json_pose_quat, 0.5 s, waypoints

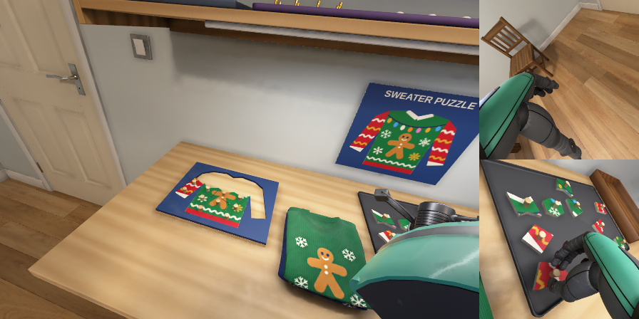R 123 -599 32, 0 0 -100, -18 -98 0, 19, tips 15 30 124, 23 63 125, 6 64 125, -10 40 66, -22 39 60. L 300 520 166, 1 -1 -100, -91 -41 0, 96, tips 15 12 123, 21 -106 124, 4 -106 125, -13 -107 122, -28 -104 102. Base. Head -34 27. Camera 141 -51 495, 66 -50 -56, -55 -83 8
{"right": {"position": [0.123, -0.599, 0.032], "rotation": [0.001, 0.996, -0.089, 0.000], "gripper": 0.019, "thumb": [0.015, 0.030, 0.124], "index": [0.023, 0.063, 0.125], "middle": [0.006, 0.064, 0.125], "ring": [-0.010, 0.040, 0.066], "little": [-0.022, 0.039, 0.060]}, "left": {"position": [0.300, 0.520, 0.166], "rotation": [0.002, 0.841, -0.541, 0.006], "gripper": 0.096, "thumb": [0.015, 0.012, 0.123], "index": [0.021, -0.106, 0.124], "middle": [0.004, -0.106, 0.125], "ring": [-0.013, -0.107, 0.122], "little": [-0.028, -0.104, 0.102]}, "base": [0.000, 0.000, 0.000], "head": [-0.595, 0.469]}

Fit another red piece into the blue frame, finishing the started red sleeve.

{"right": {"position": [0.123, -0.599, 0.028], "gripper": 0.008, "thumb": [0.015, 0.035, 0.124], "index": [0.023, 0.056, 0.125], "middle": [0.006, 0.058, 0.125], "little": [-0.021, 0.039, 0.059]}}
